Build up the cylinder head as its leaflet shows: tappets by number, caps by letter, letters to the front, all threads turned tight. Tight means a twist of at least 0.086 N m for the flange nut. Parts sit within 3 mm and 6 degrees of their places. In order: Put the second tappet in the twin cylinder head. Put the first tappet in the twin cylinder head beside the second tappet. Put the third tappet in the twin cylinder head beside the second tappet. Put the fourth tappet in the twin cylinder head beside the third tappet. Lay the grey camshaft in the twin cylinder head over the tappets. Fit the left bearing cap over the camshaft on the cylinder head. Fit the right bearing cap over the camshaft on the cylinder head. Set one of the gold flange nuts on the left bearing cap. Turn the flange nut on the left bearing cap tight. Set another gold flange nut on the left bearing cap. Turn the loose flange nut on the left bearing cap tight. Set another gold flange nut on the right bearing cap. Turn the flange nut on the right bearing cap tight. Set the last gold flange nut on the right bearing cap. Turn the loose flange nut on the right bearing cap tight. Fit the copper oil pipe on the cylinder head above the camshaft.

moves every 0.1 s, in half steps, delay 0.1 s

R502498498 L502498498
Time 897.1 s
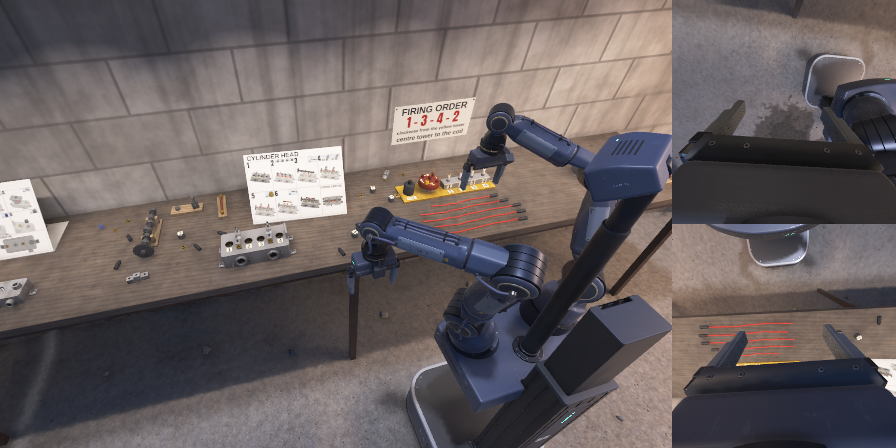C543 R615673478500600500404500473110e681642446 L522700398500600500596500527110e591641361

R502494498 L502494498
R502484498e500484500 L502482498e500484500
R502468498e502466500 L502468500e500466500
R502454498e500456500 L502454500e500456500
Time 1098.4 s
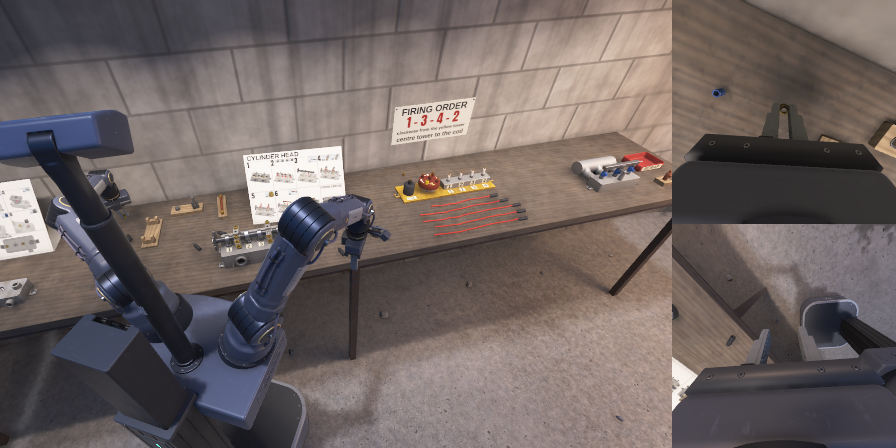C543 R513717435500600500472500404039e484618374 L261751538490598518587499549012e286676454

L500482498
L500462496
L509432495e501470492
L523414493500498500500
L548412483500496500500
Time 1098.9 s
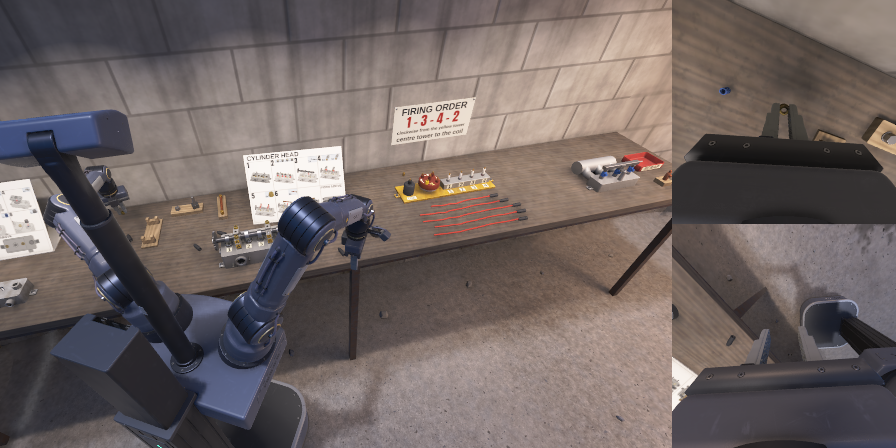C543 R513717435500600500472500404039e484618374 L262744538490598518587499549012e286672452

L575430475500496500500
L598456469498494500500
L615474465498494500500e517440474
L621484462500494500500e519446476
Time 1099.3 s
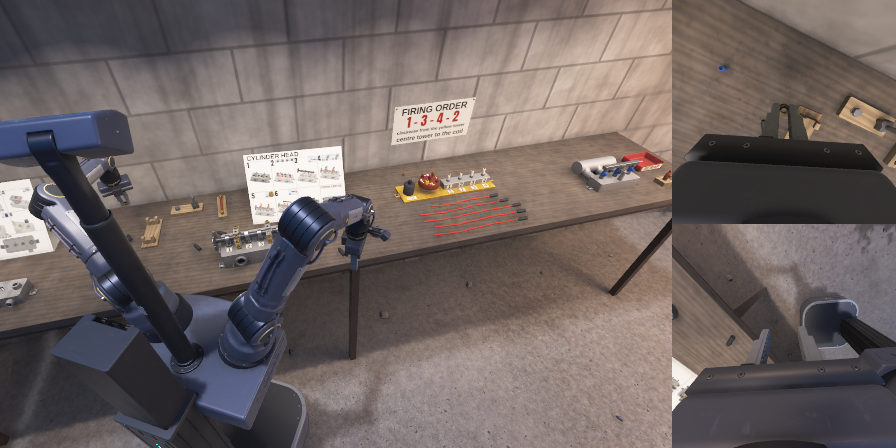C543 R513717435500600500472500404039e484618374 L279729533489598518585500553012e290654445

L625482460500494498500e526446481
L625482460500492498500e531452490
L627484460498492500500e535458496
L627484460498494500500e536464502
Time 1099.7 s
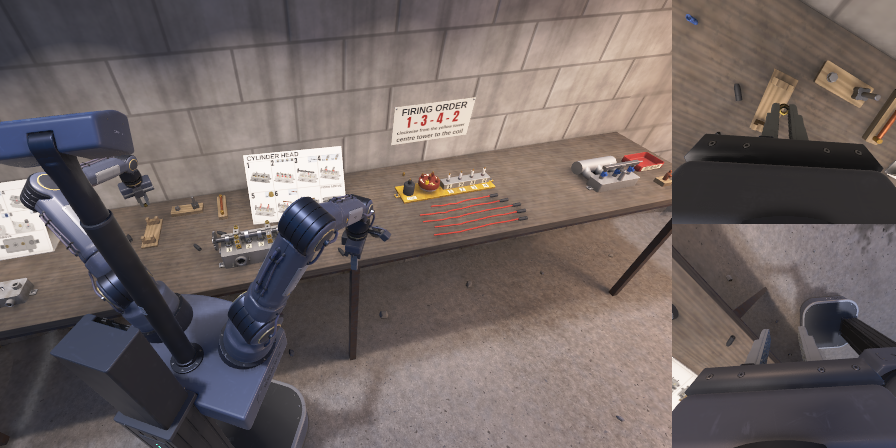C543 R513717435500600500472500404039e484618374 L302726526488598517582500557012e294645442

L625482462500494500500e536470506
L623484462500492498500
L623484462500492498500
L627484462498494498500
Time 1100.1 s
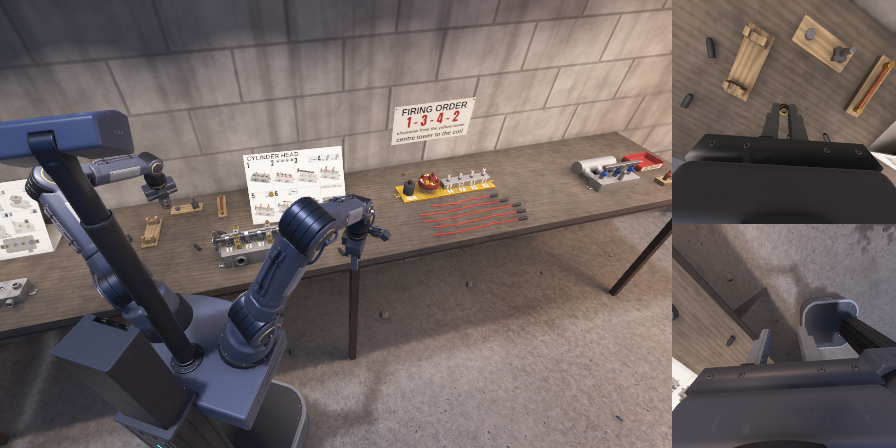C543 R513717435500600500472500404039e484618374 L329723517487598517579500561012e302638443

L625484462500494500500e541494529
L625484460500492500500e542500535
L625484460500492500500e548502540
L625486462500494498500e555504545
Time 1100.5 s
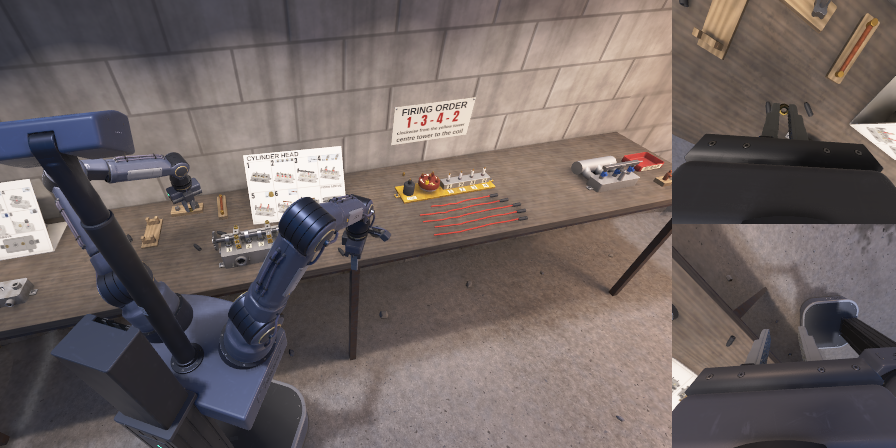C543 R513717435500600500472500404039e483618374 L356720509486598516576500565012e311635448

L623488462500494498500e563508546
L625490460498492500500e571510547
L623492462498492500500e579514545
L621492464500494500500e584514542
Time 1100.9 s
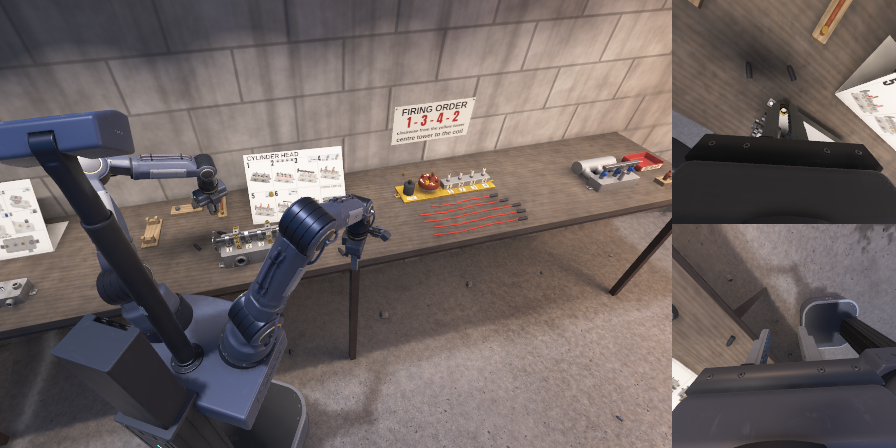C543 R513717435500600500472500404039e484618374 L383717501485598515573501569012e325637458

L623492462500494498500e590516537
L627492460500492498500e599518530
L621492462500492500500e602520522
L609494464500494500500e595520515
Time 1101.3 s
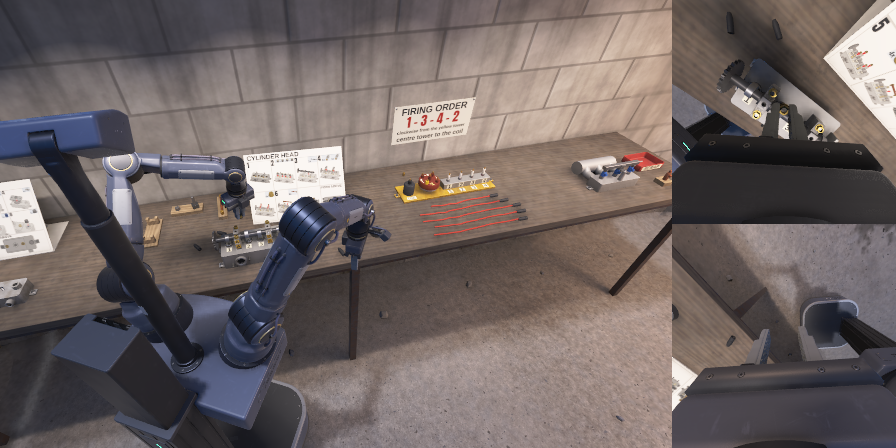C543 R513717435500600500472500404039e484618374 L409716493485598513569501573012e345640465

L588500470500496498500e579520509
L563522479
L542540487502498498500
L521544492
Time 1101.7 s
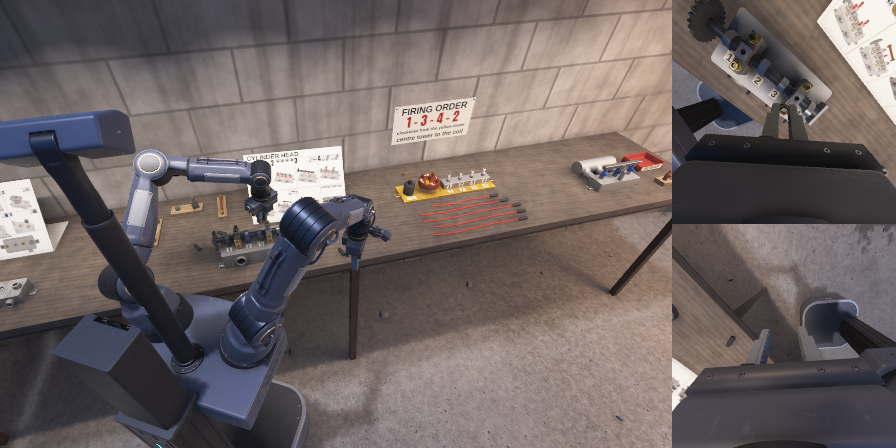C543 R513717435500600500472500404039e484618374 L429717486484598513566501575012e362644467

L504536496
L496520498
L496506500
hold
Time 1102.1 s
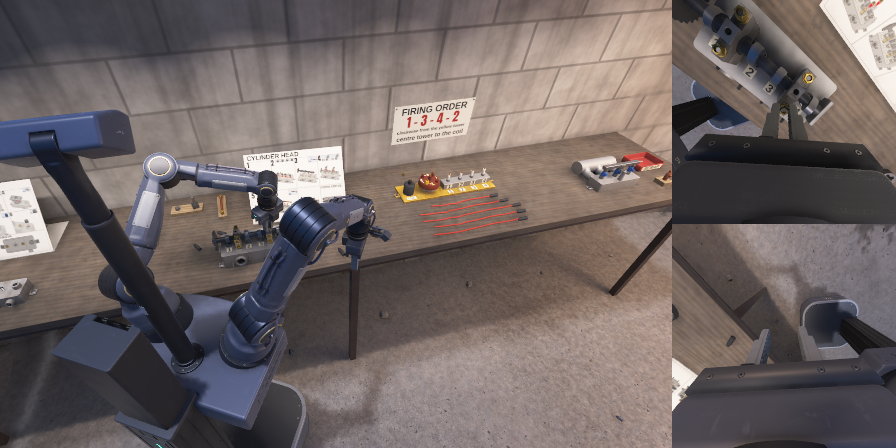C543 R513717435500600500472500404039e484618374 L432725485484598513566500575012e366647468

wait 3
L496500500
L494500499
hold
hold
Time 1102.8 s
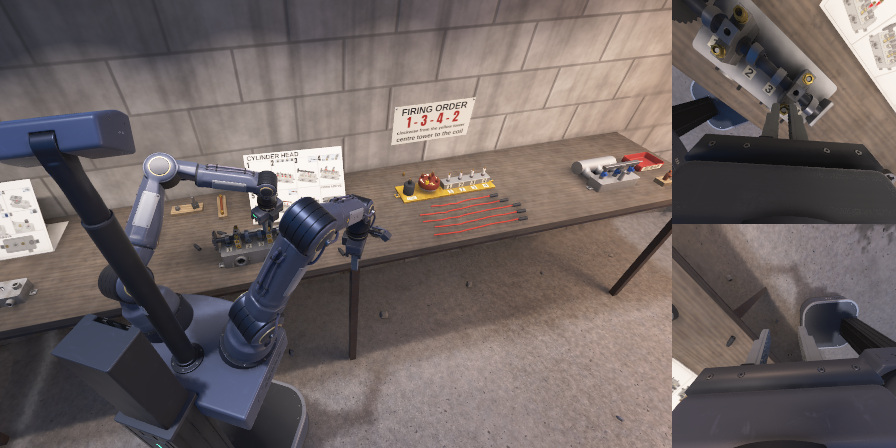C543 R513717435500600500472500404039e484618374 L432725486485598513566500575012e366647469

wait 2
L498502500500498502500
L498504502502498502500
L500508500
L500508500
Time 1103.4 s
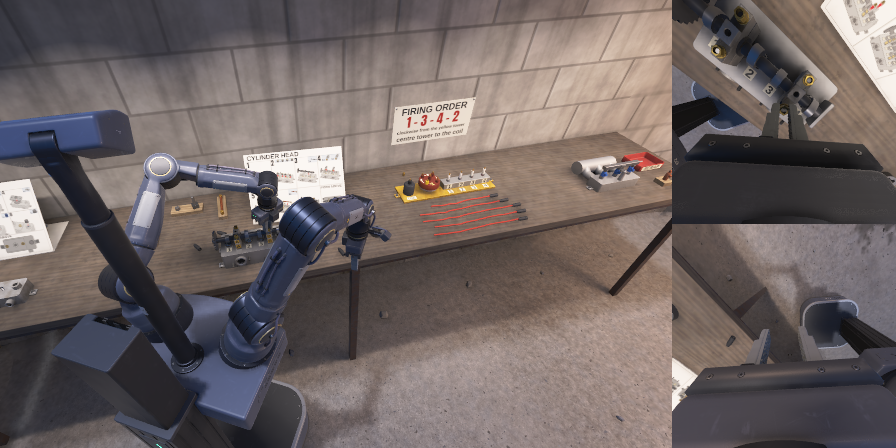C543 R513717435500600500472500404039e484618374 L432726486483598514565501576012e366648469

L498508500
L496506500
hold
L498498498
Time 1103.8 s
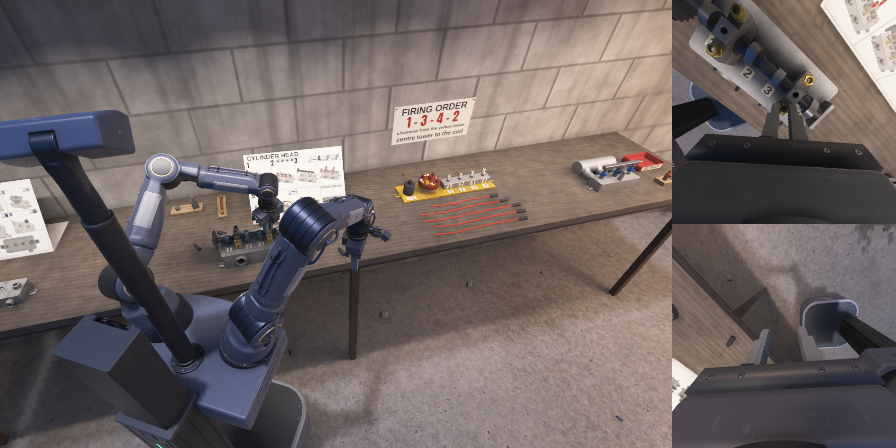C543 R513717435500600500472500404039e484618374 L432727486484598514565500576012e367648469

hold
hold
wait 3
L496498500500528500500
L496498498500558500500
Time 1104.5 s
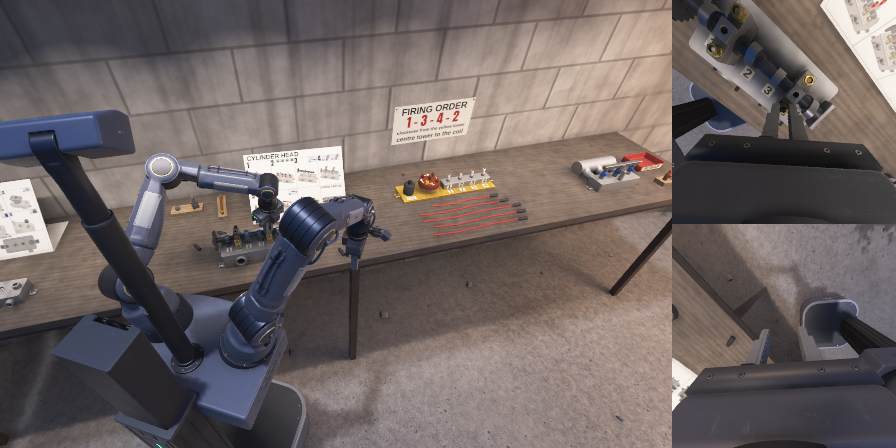C543 R513717435500600500472500404039e484618374 L432727486483598514565500576012e367648469

L496498498500580500500e469500506
L496498498500590500500
L496498498500594500500e458508511
L496498498500594500500
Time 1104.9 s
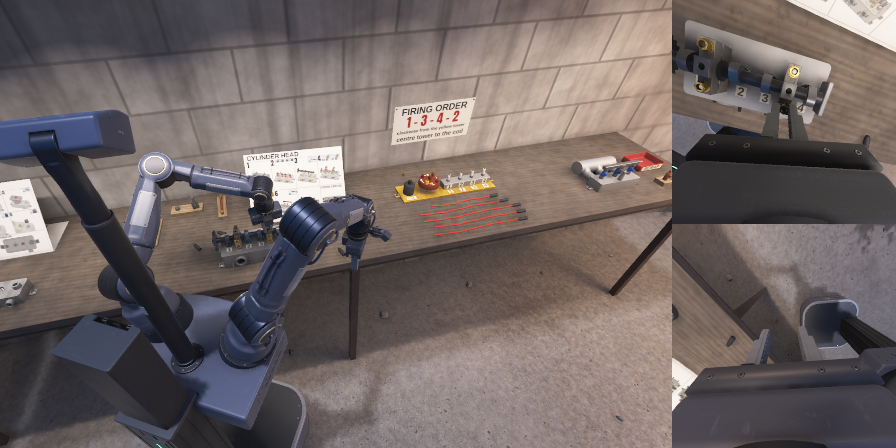C543 R513717435500600500472500404039e484618374 L432727486493598521595500533012e361647470

L496498498500584500500
L496498498500572500510e467514510
L496498498500540502507
L496498498500514502500
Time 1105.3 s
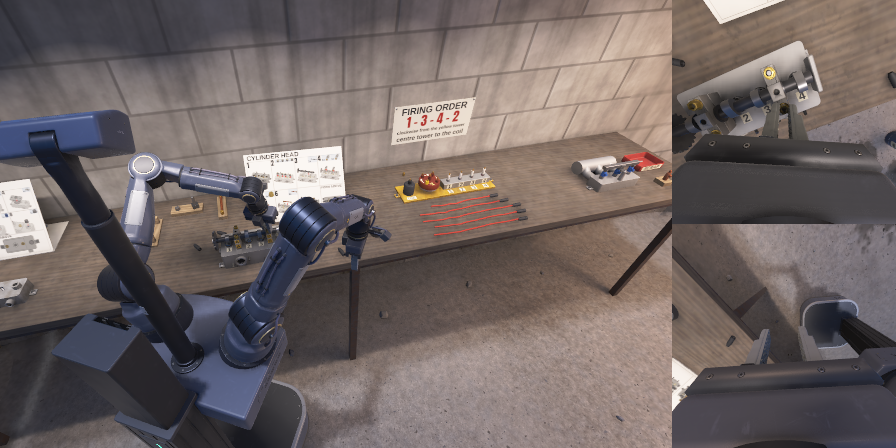C543 R513717435500600500472500404039e484618374 L432727486507598521596500471012e352650472

hold
L498498500
L498492500
L496486500498494500500
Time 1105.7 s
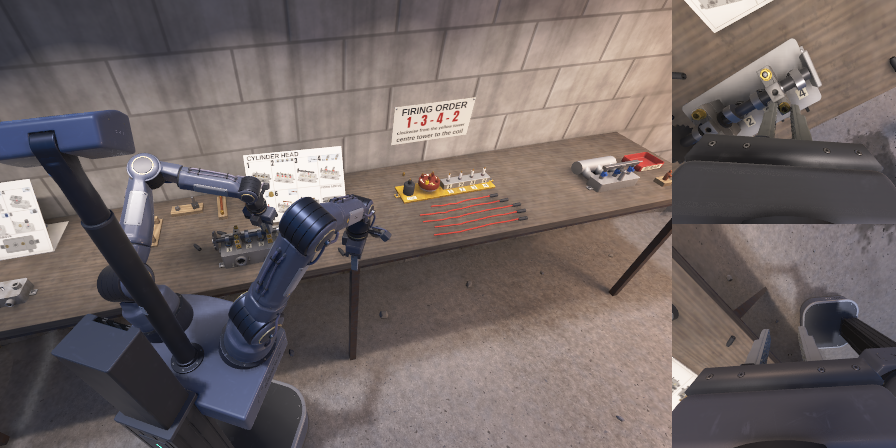C543 R513717435500600500472500404039e484618374 L432727486507598521594501465019e351650472

L492488499496470500500
L486494498492444501500
L484500496486422500500e518500500
L484500496484410498500e514504502
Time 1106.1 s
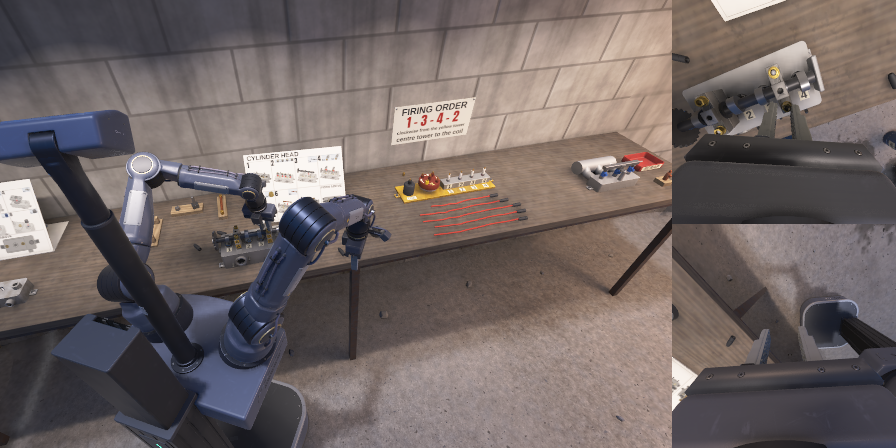C543 R513717435500600500472500404039e484618374 L430725486503598518599500485019e353648471

L484500498482406496500e506500501
L484498498485406494500e498496498
L486498498487416492500e490496497
L488500497491428493500e486496496
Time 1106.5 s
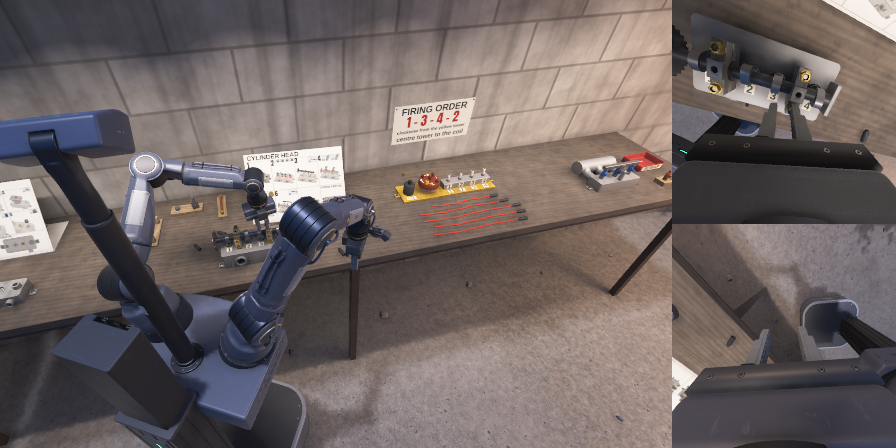C543 R513717435500600500472500404039e484618374 L428725486497600506587500550019e354648471

L492500497495456495500
hold
hold
hold
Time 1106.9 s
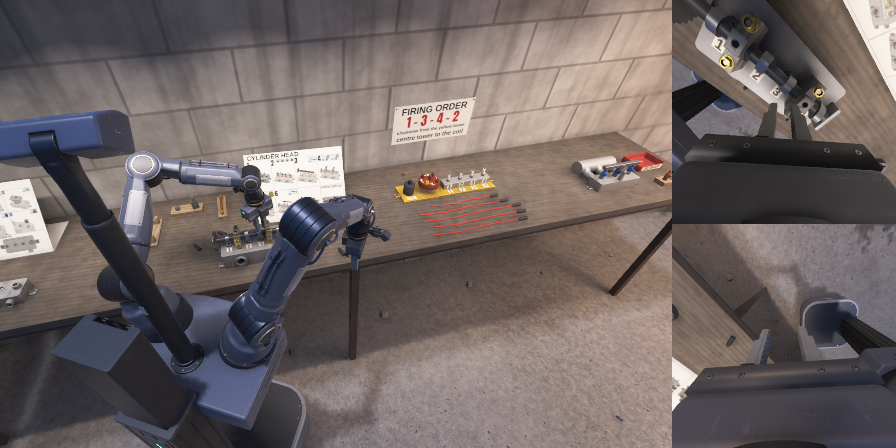C543 R513717435500600500472500404039e483618374 L426726486499600500564501576019e352647470

L498498498500500498481
hold
L498498500
hold
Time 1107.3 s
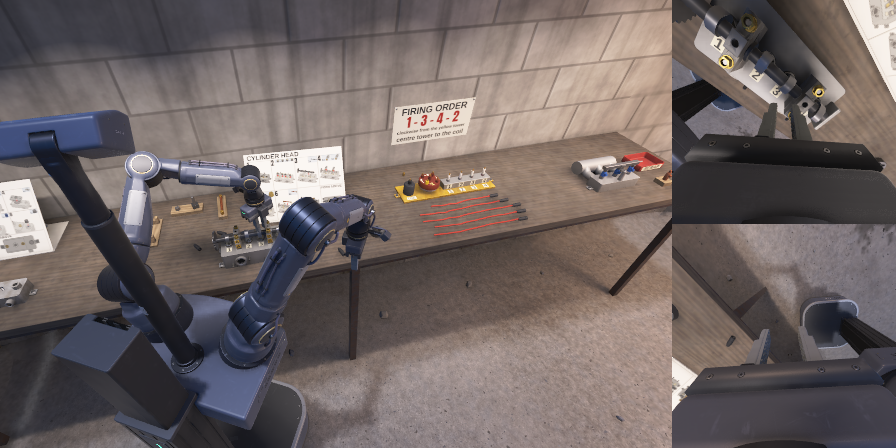C543 R513717435500600500472500404039e483618374 L426725486500600500564500576019e352647470

hold
hold
L498500498
L500504498
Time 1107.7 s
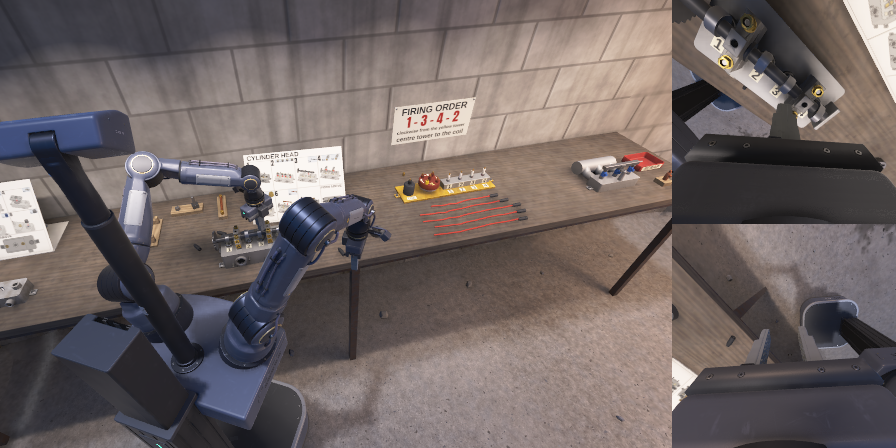C543 R513717435500600500472500404039e484618374 L426725486500600500565500576000e352647470

L511504511
L528502534
L543500527
L551500494
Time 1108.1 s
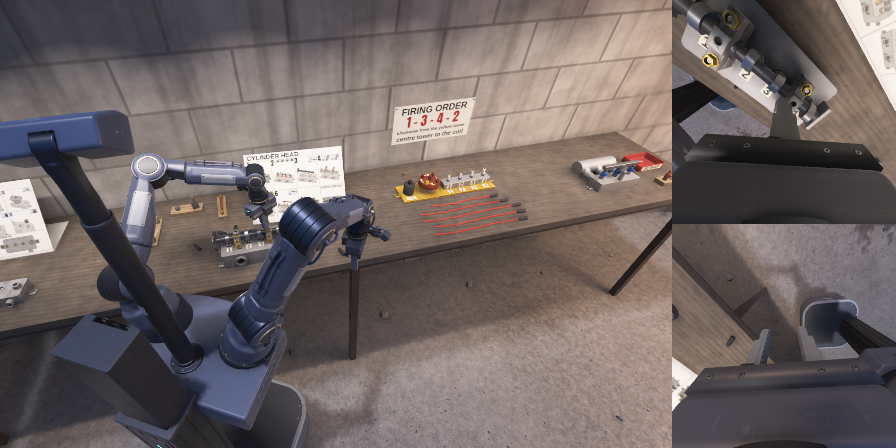C543 R513717435500600500472500404039e483618374 L431726490500600500564500576000e355649471

L531500461
L490500445e485486494
L454498460
L441498503
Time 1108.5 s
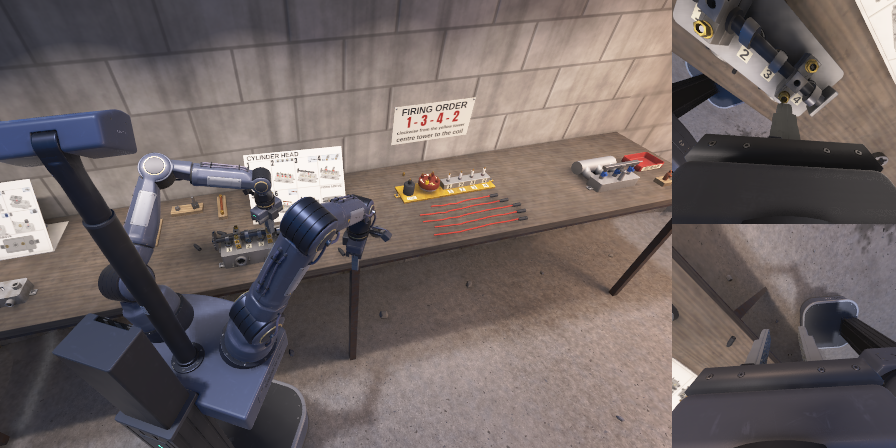C543 R513717435500600500472500404039e483618374 L434727482500600500565500576000e360649471

L457500541
L499500560
L538500537500500500500
L553500494e546518505
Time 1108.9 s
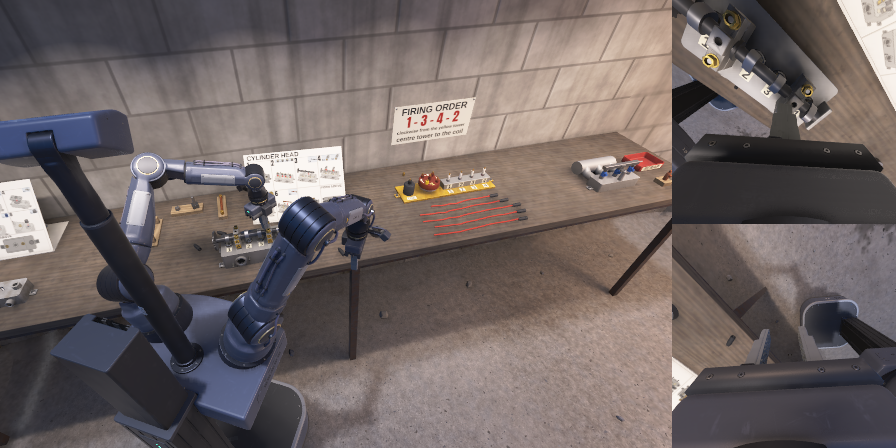C543 R513717435500600500472500404039e484618374 L432726491500600500565500576000e358650472

L531500459e524502499
L490500445e487484490
L453498458e461478491
L438496499e450488496
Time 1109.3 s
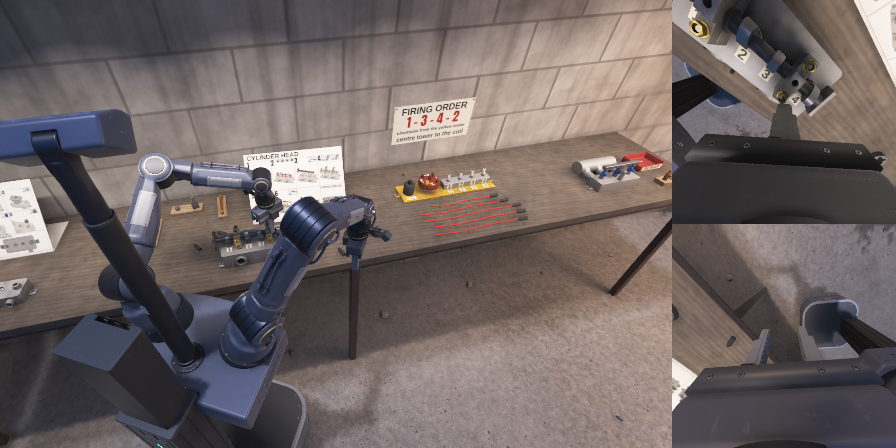C543 R513717435500600500472500404039e484618374 L434727483501600500565499576000e360649471

L457498541
L501500559
L538500535
L551500492
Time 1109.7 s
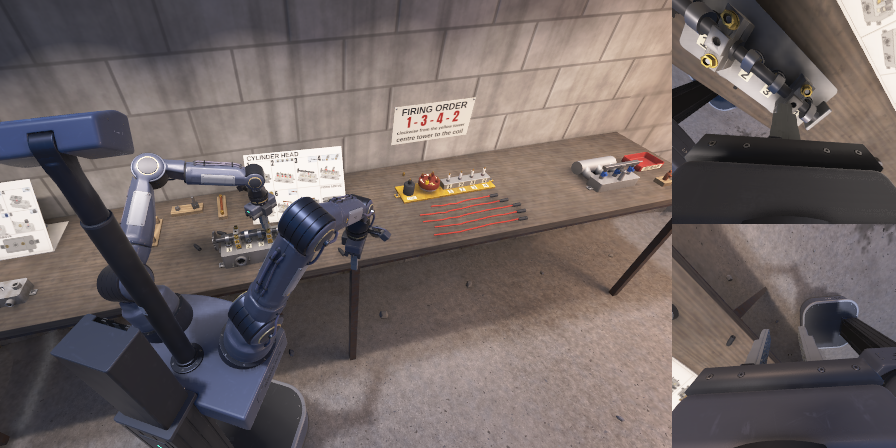C543 R513717435500600500472500404039e483618374 L430727490501600500565500576000e355649472

L531500457
L491500443e489484493
L455498458e460484495
L439496503e450490498
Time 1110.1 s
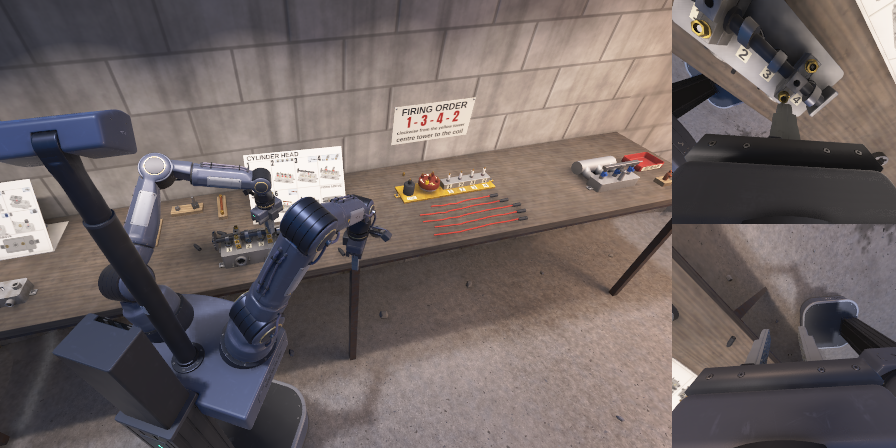C543 R513717435500600500472500404039e483618374 L434727482500600500565500576000e360649471

L459498542e473504505
L501500561e511520511
L538502535e541524511
L551500492e548514504
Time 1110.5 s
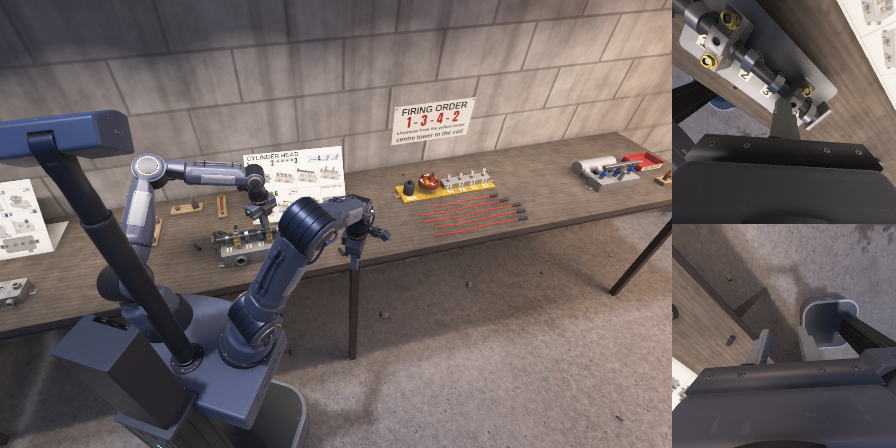C543 R513717435500600500472500404039e484618374 L430727490501600500565500576000e355650472

L531500457e525498495
L490498445e489482491
L454498460
L439498501
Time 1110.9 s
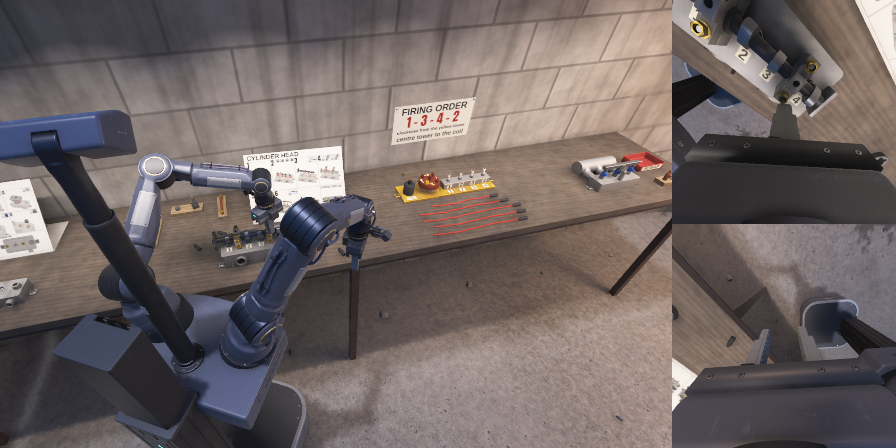C543 R513717435500600500472500404039e483618374 L434727483500600500565500576000e360650471

L461500540
L504500555
L538500533
L551500492e546518505
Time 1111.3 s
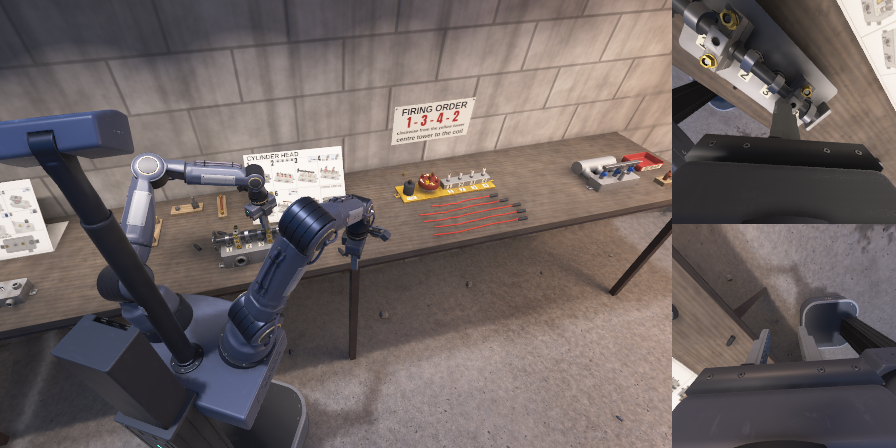C543 R513717435500600500472500404039e484618374 L430727490500600500565500576000e355649472

L531500457e524502499
L490500445e487484492
L456498461
L439498503
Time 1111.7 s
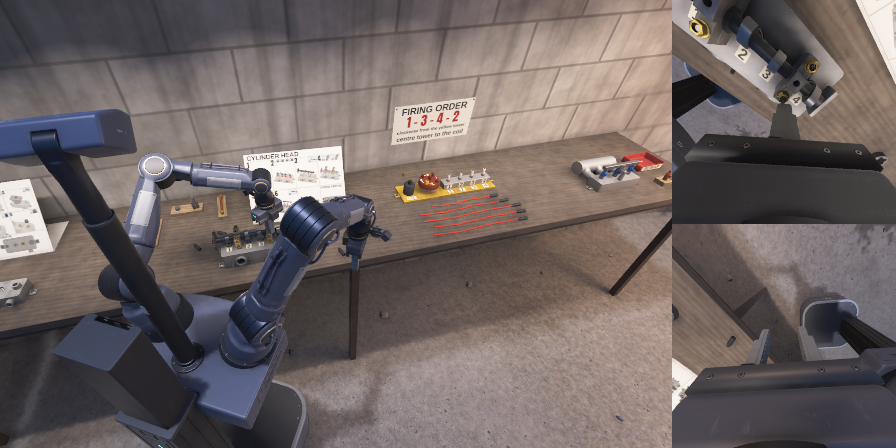C543 R513717435500600500472500404039e484618374 L434727483500600500565500576000e360650471

L457498541
L499498560
L537498547
L553502498e548518506
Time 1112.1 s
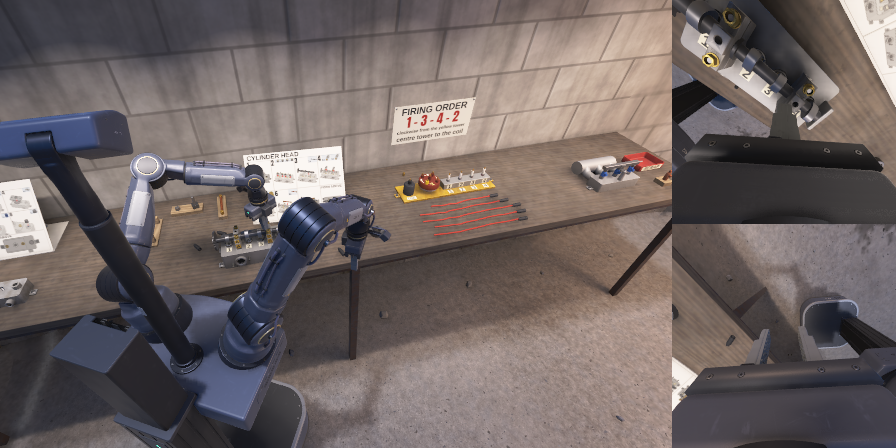C543 R513717435500600500472500404039e484618374 L430727490501600499565500576000e355649472

L531500459e525502497
L491500443e487484490
L455498458e461478491
L439496505e452488498
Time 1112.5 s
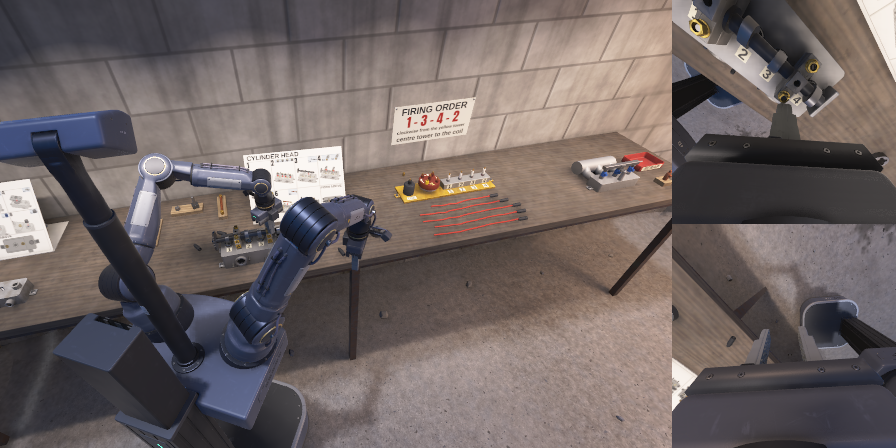C543 R513717435500600500472500404039e483618374 L434728482500600500565500576000e360650471

L455498541
L482500568
L528502539
L551500494
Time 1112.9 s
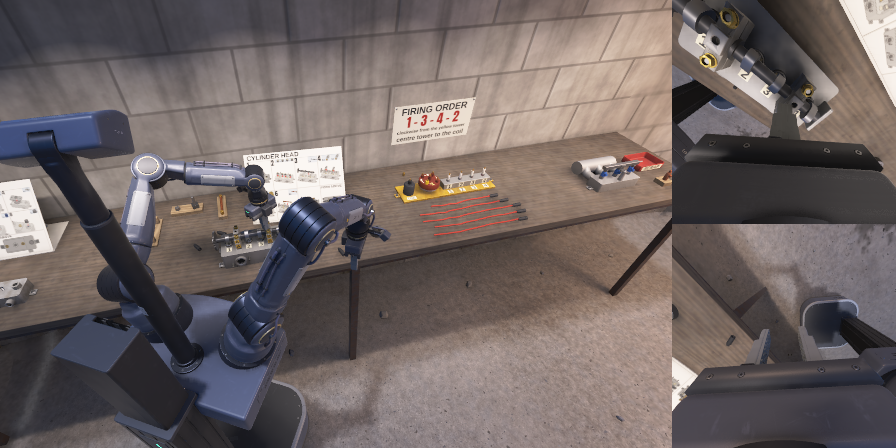C543 R512717435500600500472500404039e484618374 L430727490501600499565500576000e354650472

L541500458
L516500431e495488493
L475504453
L448500500
